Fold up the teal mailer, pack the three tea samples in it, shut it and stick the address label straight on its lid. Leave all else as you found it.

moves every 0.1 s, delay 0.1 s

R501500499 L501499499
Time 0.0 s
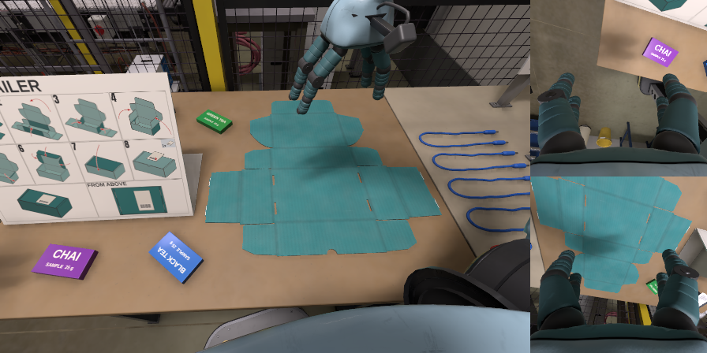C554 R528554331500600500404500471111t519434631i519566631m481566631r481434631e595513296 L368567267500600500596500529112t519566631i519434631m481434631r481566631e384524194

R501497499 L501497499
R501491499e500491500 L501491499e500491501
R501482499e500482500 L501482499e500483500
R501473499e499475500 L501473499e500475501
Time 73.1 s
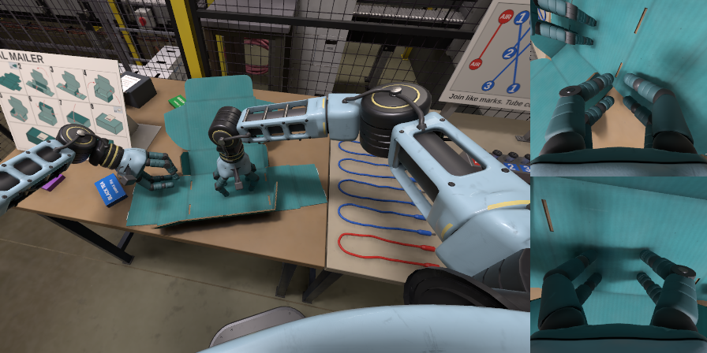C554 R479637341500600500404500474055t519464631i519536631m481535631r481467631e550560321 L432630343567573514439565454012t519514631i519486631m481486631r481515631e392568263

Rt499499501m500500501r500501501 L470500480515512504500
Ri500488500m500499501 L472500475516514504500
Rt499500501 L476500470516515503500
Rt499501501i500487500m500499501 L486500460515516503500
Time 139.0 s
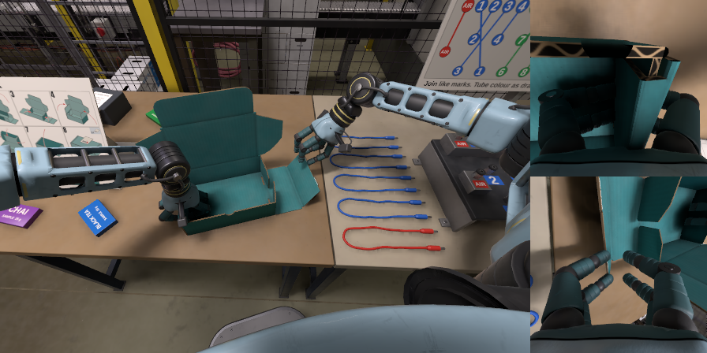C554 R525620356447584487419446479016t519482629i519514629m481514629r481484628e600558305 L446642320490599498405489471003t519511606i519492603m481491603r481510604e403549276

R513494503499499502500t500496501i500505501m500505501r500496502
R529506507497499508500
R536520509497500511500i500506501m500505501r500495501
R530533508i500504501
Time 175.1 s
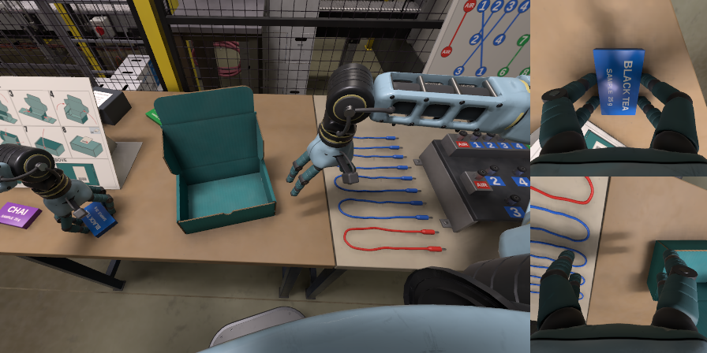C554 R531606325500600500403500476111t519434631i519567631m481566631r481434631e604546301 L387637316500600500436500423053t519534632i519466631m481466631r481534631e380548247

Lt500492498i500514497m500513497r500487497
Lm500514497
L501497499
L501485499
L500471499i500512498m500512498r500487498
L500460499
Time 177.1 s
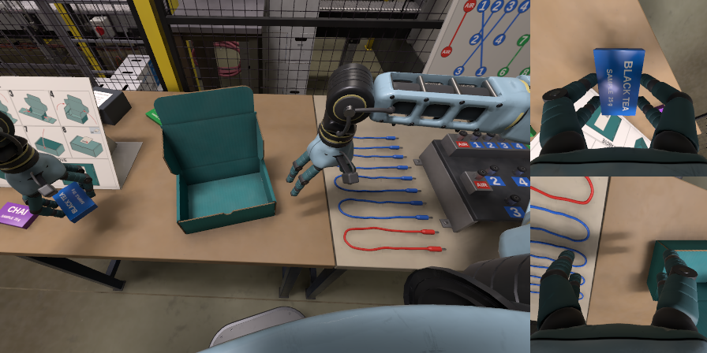C554 R531606325500600500403500476111t519434631i519567631m481566631r481434631e604546301 L387615316500600500436500423051t519534631i519467631m481467631r481534631e378541241

L501499499
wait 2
L517497495500503500500e501495500
L534495491500507500500e502493502
L550493488500510500500
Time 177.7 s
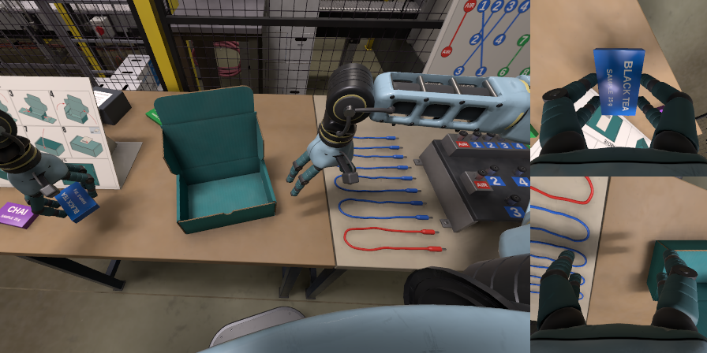C554 R531606325500600500403500476111t519434631i519567631m481566631r481434631e604546301 L390614315500600500435500424051t519534631i519467631m481467631r481534631e379540241

L559492486500511500500
L563491485500512500500
L564491484500513500500
L565492484499513499500
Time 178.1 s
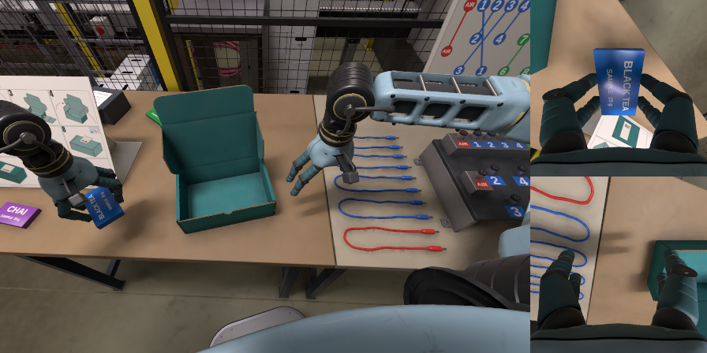C554 R531605325500600500403500476111t519434631i519567631m481566631r481434631e604546301 L410611311499600500425500434051t519534631i519467631m481467631r481534631e379537242

L565492484499513499500e513488522
L565492484499513499500
L565492485500513499500e520484528
L563494492500513499500e531474534
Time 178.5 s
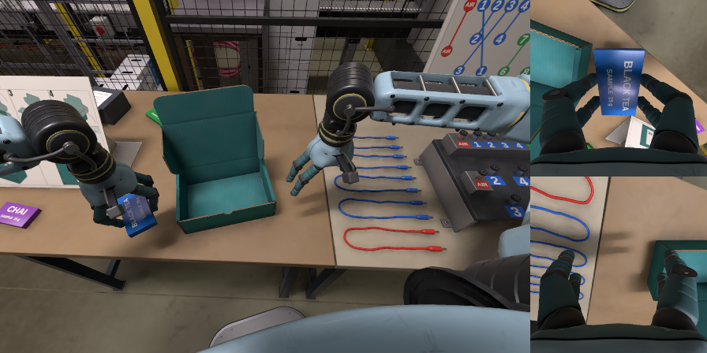C554 R531606325500600500403500476111t519434631i519567631m481566631r481434631e604546301 L432609306499600500416499446051t519534631i519467631m481467631r481534631e383534249

L561497501500512499500e541471539
L559501515500512499500e546480543
L557504526500512499500e547495544
L556507532500513499500
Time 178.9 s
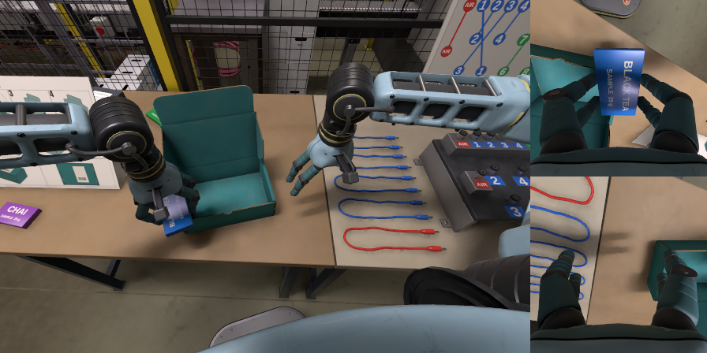C554 R531606325500600500403500476111t519434631i519567631m481566631r481434631e604546302 L453608308499600500409499459051t519534631i519467631m481467631r481534631e395525262

L553508535500513499500
L543509536501511499500
L531510537501508499500
L518516535502505499500
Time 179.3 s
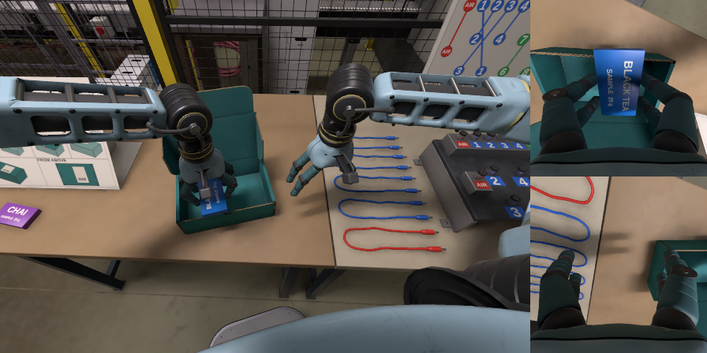C554 R531606324500600500403500476111t519434631i519567631m481566631r481434631e603546301 L470611320499600499404498473051t519534631i519467631m481467631r481534631e412529276

L509523530501503499500
L502533520
L500539511
L499543504
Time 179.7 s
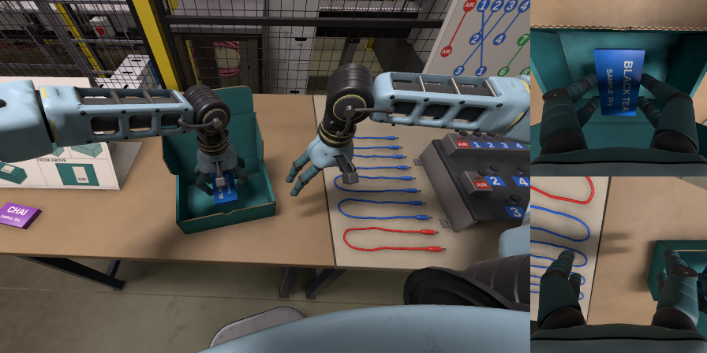C554 R531606324500600500403500476111t519434631i519567631m481566631r481434631e603546301 L473620330499600498403499476051t519534631i519467631m481467631r481534631e420536282

L499543500
L499536499
L499527499t500494500i500509499m500509499r500490499
L499515499t500498500i500503500m500503500r500497500
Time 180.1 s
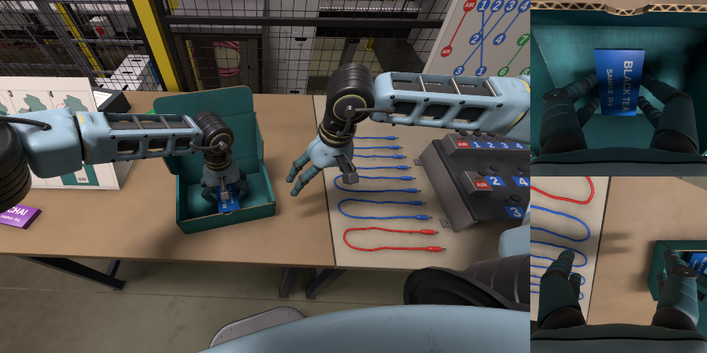C554 R531606324500600500403500476111t519434631i519567631m481566631r481434631e604546301 L473634331499600499403499476051t519534631i519467631m481467631r481534631e423544284

Lt500501500i500499500m500499500r500501500
Lt500503500i500497500m500497500r500503500
Lt500505500i500495500m500495500r500505500
Lt500509500i500491500m500491500r500509500
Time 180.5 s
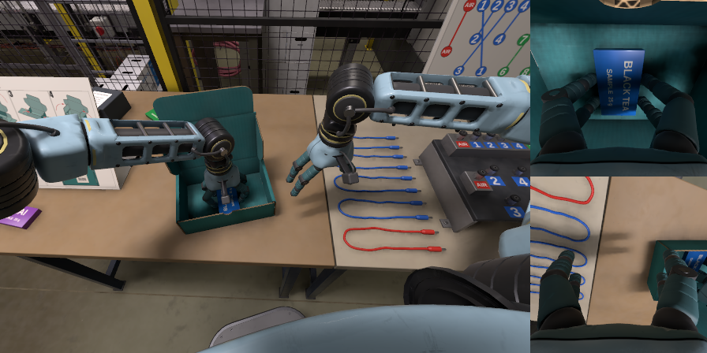C554 R531606324500600500403500476111t519434631i519567631m481566631r481434631e604546301 L473637331499600499403499476056t519536631i519464631m481464631r481536631e423547284

Lt500507500r500507500
Lt500504500i500495500m500495500r500504500
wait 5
L498500499
hold
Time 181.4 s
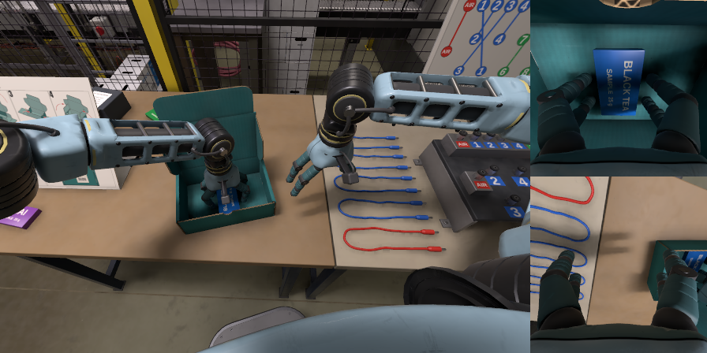C554 R531606324500600500403500476111t519434631i519567631m481566631r481434631e604546301 L473637331499600499403499476070t519543631i519457631m481457631r481543631e423547284

hold
hold
hold
R501483498500499500500t500501500i500498500m500499500r500501500 L500482498
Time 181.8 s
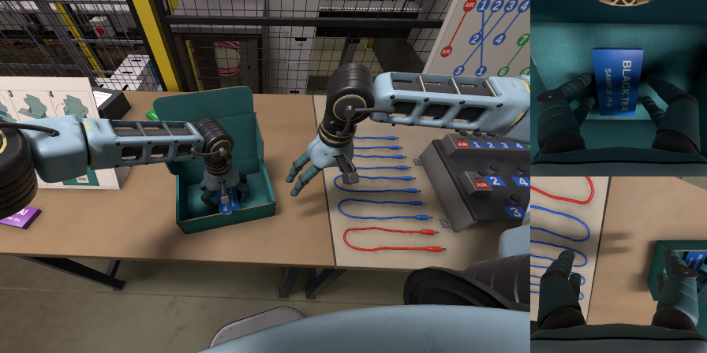C554 R531606324500600500403500476111t519434631i519567631m481566631r481434631e604546301 L473637331499600499403499476070t519543631i519457631m481457631r481543631e423547284

R502465497 L500465498501500500500
R504448496500498500500 L500452496
R504440494 L501451492
R505435494500498499500 L503455484500500499500
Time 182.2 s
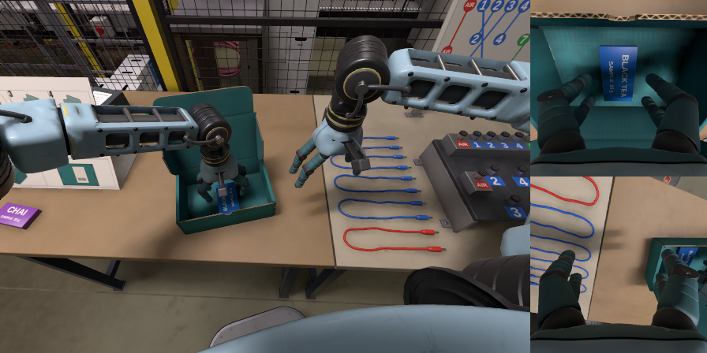C554 R532594324500600500403500474111t519435631i519565631m481565631r481435631e604544300 L473625330500600501403500476070t519543631i519457631m481457631r481543631e421541283

R505434494499498499500 L506460474
R505434495499498499500e494478501 L507468465
R504435495499498500500 L505475460
R504442495 L491483462
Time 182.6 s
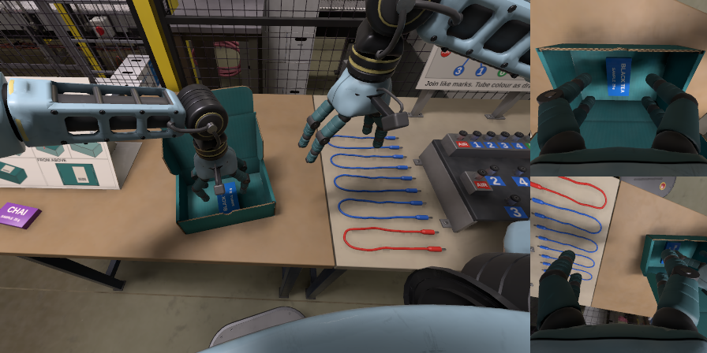C554 R534571323500600500404500472111t519435631i519565631m481565631r481435631e604538299 L475612322500600501403501476070t519543631i519457631m481457631r481543631e417532279

R503453495500498499500e492481501 L472488468499499500500e472485479
R501471496500499499500e494486500 L455491470
R499485498 L445492469499498500500
R499495498 L440491467
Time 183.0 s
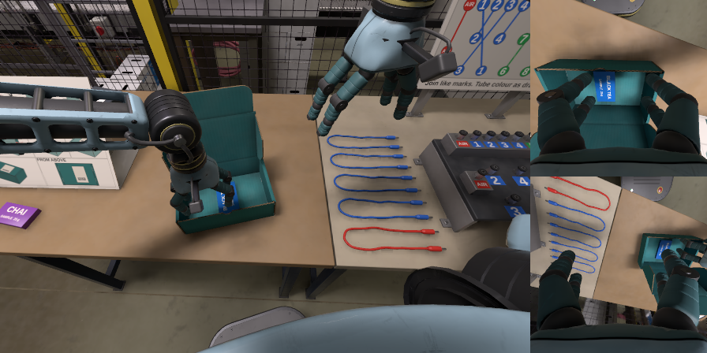C554 R535556322500600500404500471111t519435631i519565631m481565631r481435631e602531299 L465607311501600501403501475071t519543631i519457631m481457631r481543631e407525272

L439491467499498501500
L439491467
L439491467499498501500
L439491467
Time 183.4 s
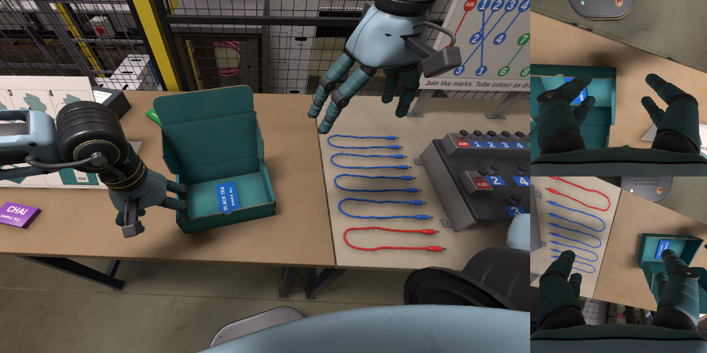C554 R535555322500600500404500471111t519435631i519565631m481565631r481435631e602530299 L445604299501600502404501473071t519543631i519457631m481457631r481543631e390524255

L441491468498498501500
L448492471
L458494476
L474497485499499501500
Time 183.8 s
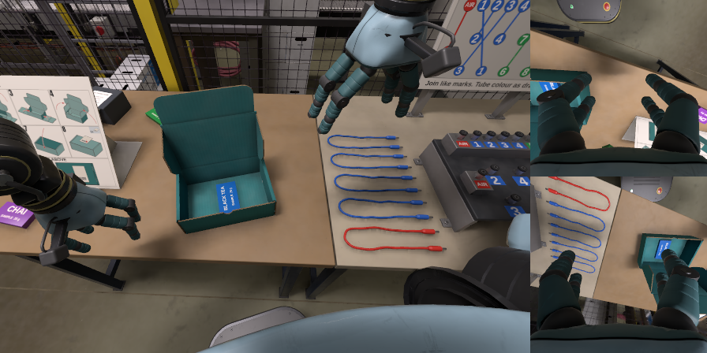C554 R535555322500600500404500471111t519435631i519565631m481565631r481435631e602530300 L425601289501600501404501472071t519543631i519457631m481457631r481543631e378531233

hold
R501500500
hold
hold
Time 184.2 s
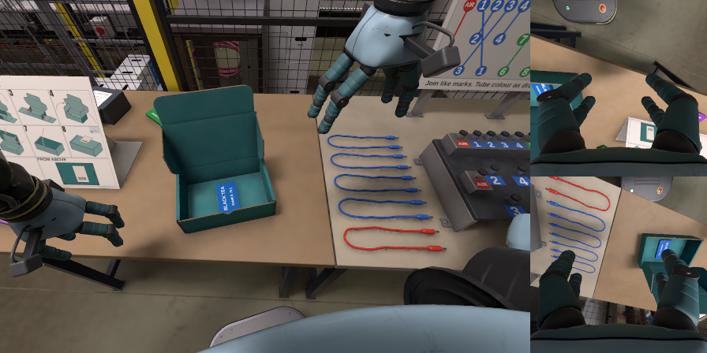C554 R535555322500600500404500471111t519435631i519565631m481565631r481435631e602530300 L421601287501600501404501471071t519543631i519457631m481457631r481543631e376535225

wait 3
R501499499
L500499499
hold
hold
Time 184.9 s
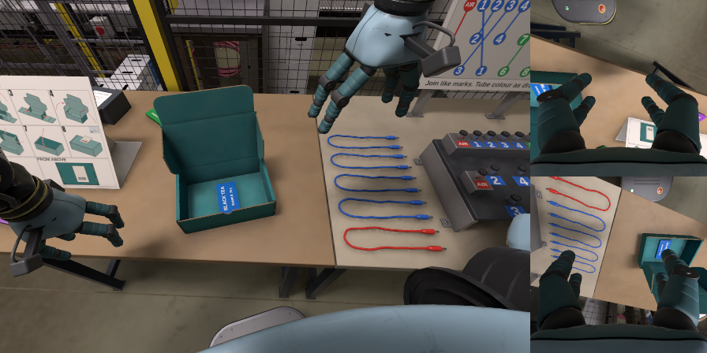C554 R535555322500600500404500471111t519435631i519565631m481565631r481435631e602530300 L420601287500600500404500471071t519543631i519457631m481457631r481543631e376535225

B501502504
B505507516
B510513533
B514520548
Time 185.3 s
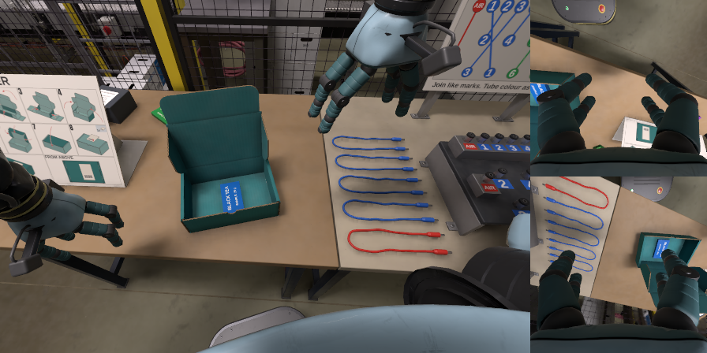C554 R535555322499600500404499471111t519435631i519565631m481565631r481435631e602530299 L420600287500600500404500471071t519543631i519457631m481457631r481543631e375535227

B516525560
B518528566
L499500497 B518529568
B517527563
